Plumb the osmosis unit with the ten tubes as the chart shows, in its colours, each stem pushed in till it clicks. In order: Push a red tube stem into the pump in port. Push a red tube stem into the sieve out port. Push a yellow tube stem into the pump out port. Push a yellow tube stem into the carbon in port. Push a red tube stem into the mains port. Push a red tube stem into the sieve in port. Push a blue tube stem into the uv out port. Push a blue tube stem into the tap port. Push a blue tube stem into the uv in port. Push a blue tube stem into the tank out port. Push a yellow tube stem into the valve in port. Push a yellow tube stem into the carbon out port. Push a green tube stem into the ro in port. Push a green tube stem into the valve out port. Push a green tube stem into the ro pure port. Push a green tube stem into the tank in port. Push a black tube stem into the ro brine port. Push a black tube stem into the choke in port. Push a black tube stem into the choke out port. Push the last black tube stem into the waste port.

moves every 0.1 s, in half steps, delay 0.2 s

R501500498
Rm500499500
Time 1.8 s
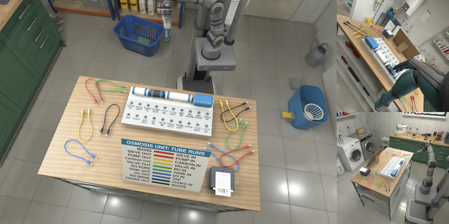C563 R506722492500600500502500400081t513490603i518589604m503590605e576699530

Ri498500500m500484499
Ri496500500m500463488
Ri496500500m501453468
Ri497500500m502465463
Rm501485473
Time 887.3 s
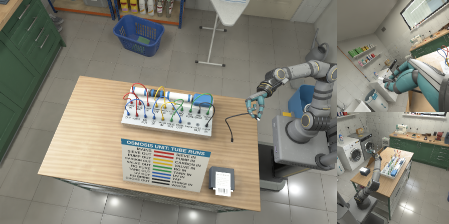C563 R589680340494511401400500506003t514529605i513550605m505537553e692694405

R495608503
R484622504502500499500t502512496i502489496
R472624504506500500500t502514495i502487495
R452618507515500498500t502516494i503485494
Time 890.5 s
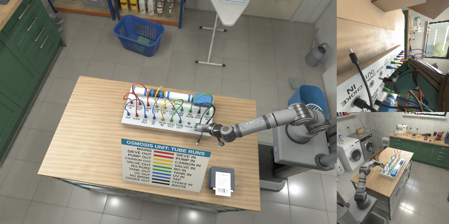C563 R550771371502573568400500503001t515530604i513550605m505537553e647706353

R503512511508500500500t499509497
hold
hold
hold
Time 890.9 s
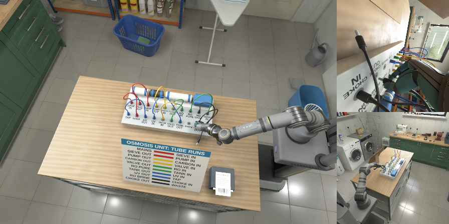C563 R551775375502566575400500503003t514528605i514550605m505537553e646708352

hold
hold
hold
R501500502
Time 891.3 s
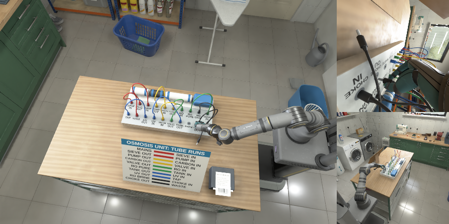C563 R551775375502566575400500503003t513528604i514550605m505537553e646708352

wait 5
R496502501t501510497
R491506502
R491508502
R496508501
R500506500
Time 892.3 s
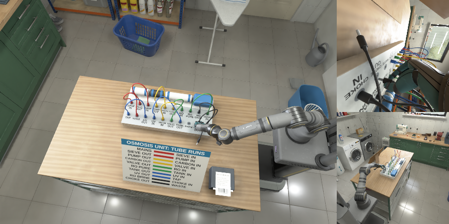C563 R550776375502566575400500503003t514528604i514550605m505537553e645709352

R502506501
R501506502
R501506502
R499506502
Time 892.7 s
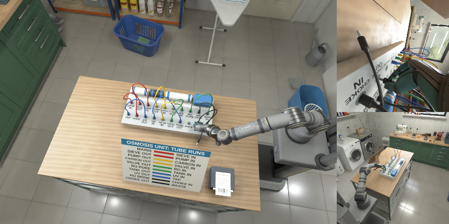C563 R550777375502566575400500503003t514528604i514550605m505537553e645709352

Rt502512496i501489496
Rt503514495i502487495
Rt503517494i502485494
Rt504519493i503483493
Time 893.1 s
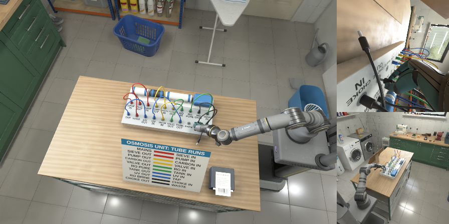C563 R550777375502566575400500503002t513528604i513550605m505537553e645710351

R501502502t504522491i504480491
R501498502
R501496502t504521491
R499494502
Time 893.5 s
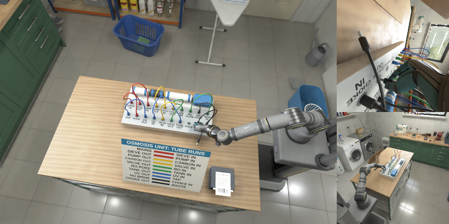C563 R550777375502566575400500503002t513529604i513549605m505537553e645710351

Rt502515495i502486495
R500496500t500508497i501492497
R502500501
R502502501
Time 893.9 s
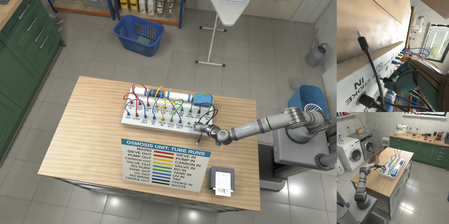C563 R550777375502566575400500503002t515529604i513550605m505537553e645709352

R502504501
R500506500
R499506502
R499506502
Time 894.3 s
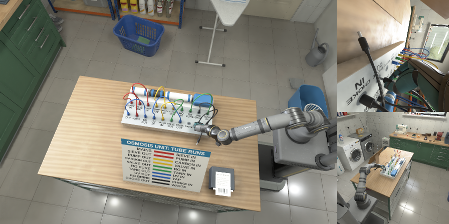C563 R550777375502566575400500503003t515528604i513550605m505537553e645709351

Rt501512497i502489496
Rt502514496i502487495
Rt502516495i503485494
Rt502518493i503483493
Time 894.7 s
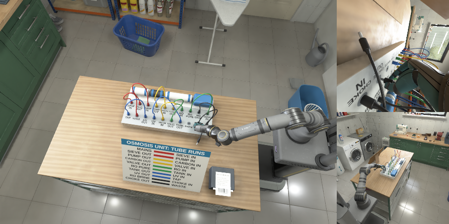C563 R550777375502566575400500503002t514529604i513550605m505537553e645710351

Rt503521491i504480491
R501500502
R501494502
R503492505496500499500t503520492
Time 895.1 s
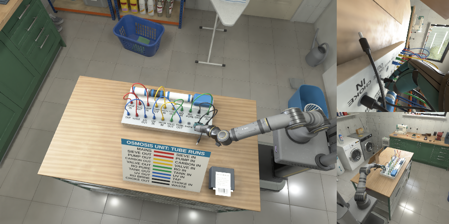C563 R550777375502566575400500503001t514530604i513550605m505537553e645710351

R503490505494500500500t501517494i503483493
R504492507492500500500t500510496i502489496
R505494505492498500500t499508497i501491497
R503498505494498500500
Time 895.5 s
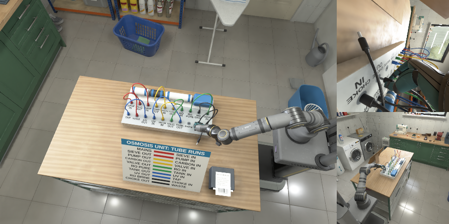C563 R550776375502567574400500503002t515529604i513550605m505537553e646708352

hold
hold
hold
R499500502
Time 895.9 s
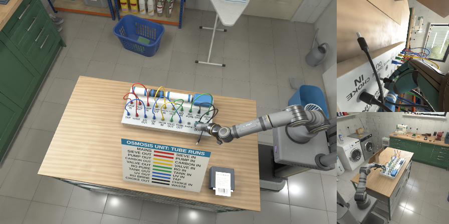C563 R551776376501570572400500502003t514528604i513550605m505537553e646707353

R499502502
R499504502
R499504502
R499504502
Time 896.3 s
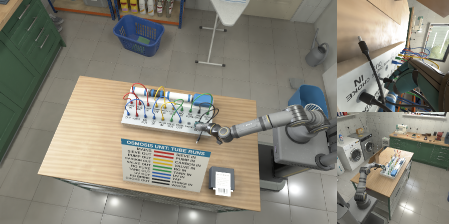C563 R551776376501570572400500502003t514528604i513550605m505537553e646707353

R499504502
R499504502
hold
R501502502
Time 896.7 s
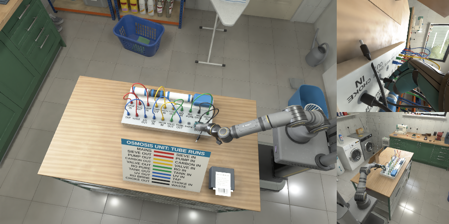C563 R550777376501570572400500502003t514528604i513550605m505537553e646708353

hold
hold
hold
hold
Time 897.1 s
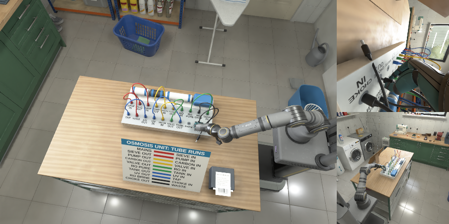C563 R551778376501570572400500502003t514528604i513550605m505537553e646708353

hold
hold
hold
R499500502485500500500t501512497i502489496
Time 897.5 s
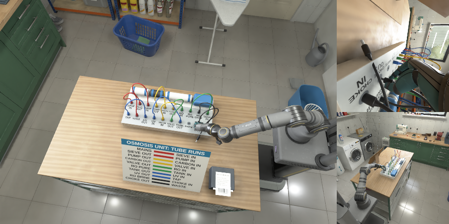C563 R551778376501570572400500502003t514528604i513550605m505537553e646708353

R499500502473500501500
R499502504473500501500t501512496i502488496
R501504504
R499510504
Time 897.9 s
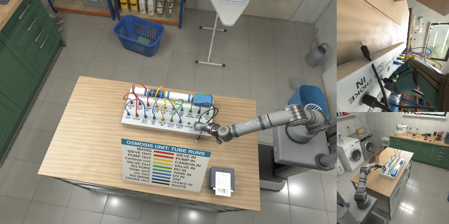C563 R550778376501576565400500502002t514529604i513550605m505537553e646706356

R499512504t502515495i503485494
R499516502t502518494i503483493
R501518502t503520492i503480491
R504518501t504523490i504478489
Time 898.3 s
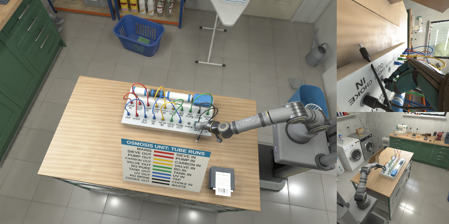C563 R550779376501579562400500502002t513529604i514550605m505537553e646706357

R506520502t505525488i504475487
R505522504t505526488i503474486
R505524505t506526488
R504526507i505475487
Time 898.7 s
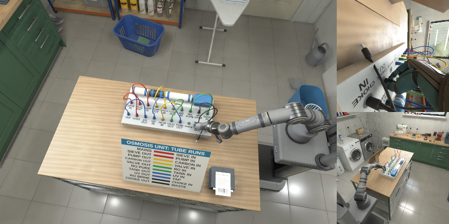C563 R551781375501579562400500502001t512530604i514550605m505537553e646707356

R504528507
R502522507
R500522506499502498500t504526487
hold
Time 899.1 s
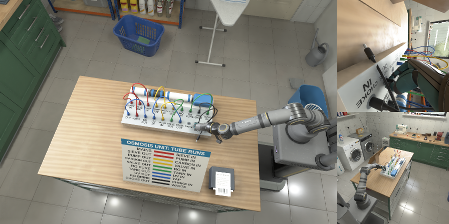C563 R551782376500578562400499501001t512530604i513550604m505537553e646707356

R501520504
R501512504
R501506504
hold
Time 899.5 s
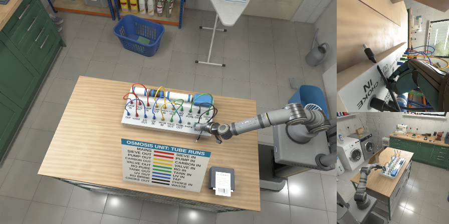C563 R551782375501579562400499502001t510530603i513550604m505537553e645708356

R501506504
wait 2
Rt502514495i502487495
R501508504t499500500i500499500
Rt500499500i500501500
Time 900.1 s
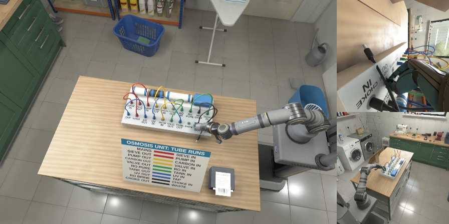C563 R551782375501579561400500502001t511530604i513550605m505537553e646707356

Rt500499500i500501500
Rt501498500i500501500
Rt501498500i500502500
Rt501490500i500509500m500500503
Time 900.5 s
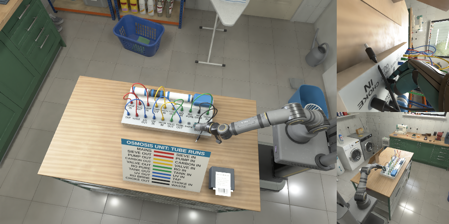C563 R551783376502579561400500502005t511528604i513552605m505537553e645708356

Rt501491500i500511500m500499504
Ri500511500m500499507
Rt501496500i500508500m500499506
R501496498m500500505
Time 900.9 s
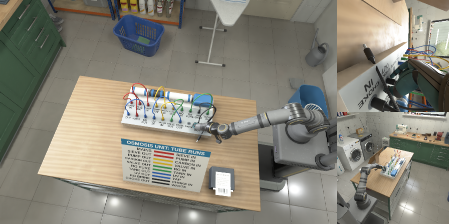C563 R551783376502579562400500502017t512519604i513562605m505536557e645708356

R501486490t501498501
R500474479t501498501i500499501
R499462466i500495501
R498460462493502502500t501500500i500494500
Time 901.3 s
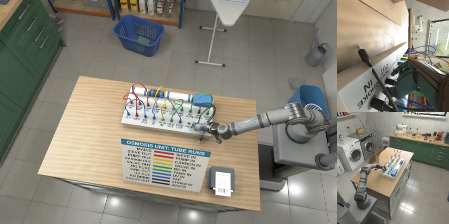C563 R551781374502579562400500502022t513517605i513566605m505536562e646707356

R498462462477508506500t500501500
R501470467461514512500t500502500
R501480473448520516500
R505488476441520519500
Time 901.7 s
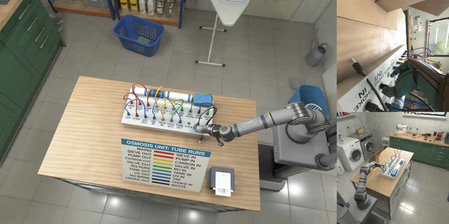C563 R550775367501585553400498506019t513517605i513561605m505536562e648704356

R504496478439522518500
R507502481439522518500
R507508483439522518500
R506510487446518516500
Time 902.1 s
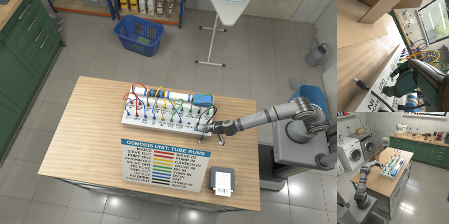C563 R551774362496598519403492521018t513518605i513561605m505536562e651700360

R507510491454516514500
R504506495470510510500
R503504497484506506500
hold
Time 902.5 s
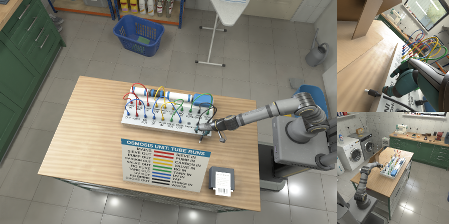C563 R552776359487599491406491534018t513518605i513561605m505536562e653698364

hold
hold
R508518486510496488500
R514538473518492480500
R514554473516492480500
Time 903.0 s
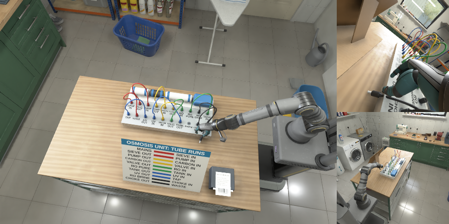C563 R552776358487599489407491535018t513518605i513561605m505536562e653698364

R509554492
R504546507
R504536514
R504524514
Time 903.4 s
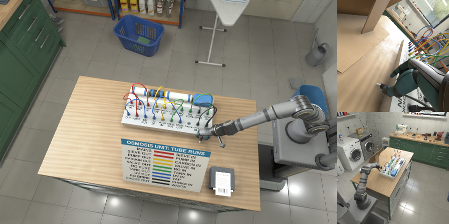C563 R554785355497600497405498531018t513518605i513561605m505536562e650702361

R503514511
R502508507
R501502504
hold
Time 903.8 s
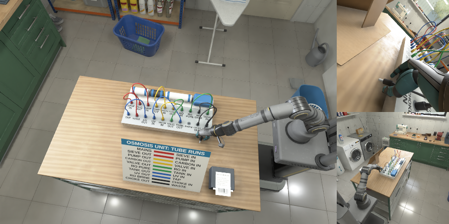C563 R555789357497600497405498531018t513518605i513561605m505536562e649703361

hold
Rm500500501
Rt500503500i500498500
R499500502502500501500t500505500i500496500
Rt500506500i500496500
Rt500505500i500496500
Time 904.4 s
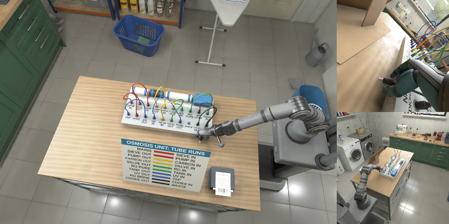C563 R555790357497600497405498531014t513521605i513559605m505536563e649702361

R501500502t500505500i500496500
Rt500505500i500496500
Rt499505500i500496500
Rt499505500i500496500
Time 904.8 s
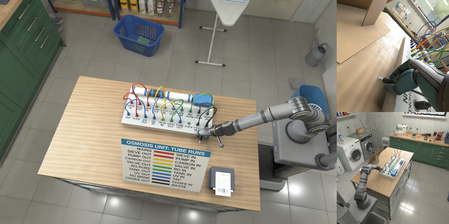C563 R555790357496600498405497531006t513527605i513554605m505536563e649702361

Ri500495500
Rt501508497i501493498m500500499
Rt502517493i503485494m500500497
Rt503523489i504479490
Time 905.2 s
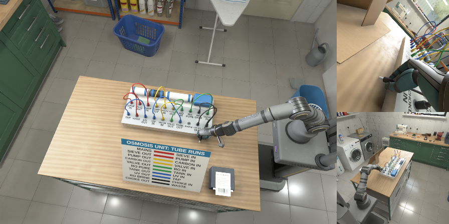C563 R555790357496600498405497531002t513529605i513552606m505536563e649702361

Rt502519492i503482492m500500497
Rt502514495i502486495m500500497
hold
Rm500500497
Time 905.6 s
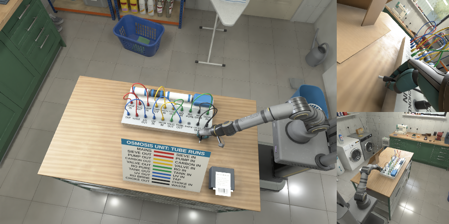C563 R555790357497600498405497531000t513531604i513551605m506537559e649702361

R500496500e500500506
R496478493t501511496i501489496m500500497e504494507
R492454483t501513495i501487495e507490510
R485424467496494501500t501508497i501491497m500500498
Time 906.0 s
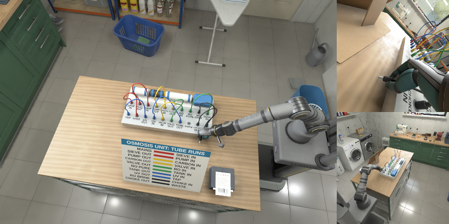C563 R555789357497600498405497531000t513531604i514551605m506537556e649702361

R477404458490488499500m500501498
R465388455484480499500
R457388463486474498500t501509497
R454402487507474498500t501510497i501490497
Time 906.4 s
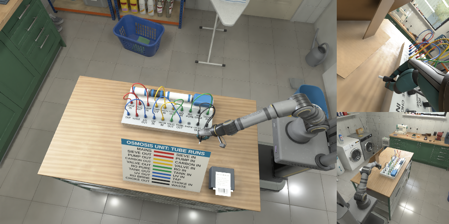C563 R551774350497600493403499525001t513530604i514551605m506538553e651700365

R456424515535476495500t501513496i501488496
R461450541554478494500t501510497i501490497
R467472557562480493500t501512496i502488496
R472500569566484496500t501514494i502485494
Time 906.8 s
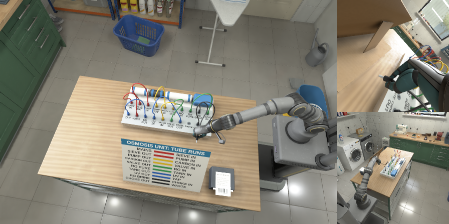C563 R543759350500600506400499510001t514531604i513551605m506538553e646706365

R479524573567488498500t501516493i503483493
R485544568568490501500t501518492i503481492
R490556566566492502500t501520492i504480491
R493558560558492502500
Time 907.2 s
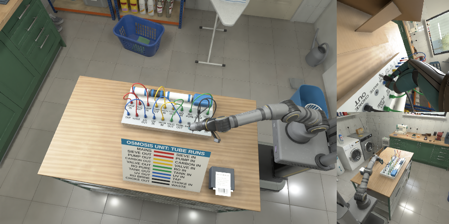C563 R539761364500589545400500501000t514532604i513551605m506538553e642712360

R496558557544492500500
R498548549529492500500
R499540539519494499500t500513495i502486495m500500499
R499522525t499507497i501491497
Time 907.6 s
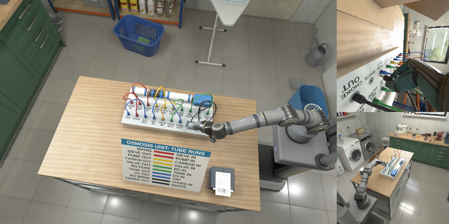C563 R538771374497572569400500496000t514532604i513551605m506538553e641715357

R501510513
hold
hold
hold
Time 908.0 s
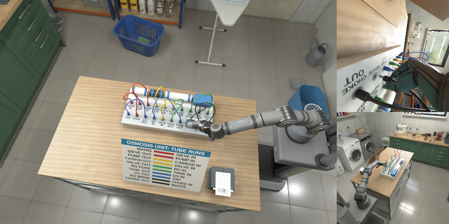C563 R538774378496569572400500494001t513531604i513550605m506538552e640716357

Rt501507498i501495498
Rt500495502i499505502m500499510
Rt500498502i500502502
Rt500499502
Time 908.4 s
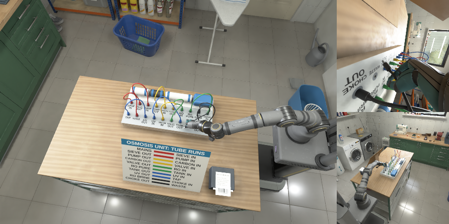C563 R538774378496569572400500494000t513535603i514546603m506537554e640716357

Rt500502501i500498501
Rt500504500i500497500
Rt500505500i500496500
Rt500505500i501495500
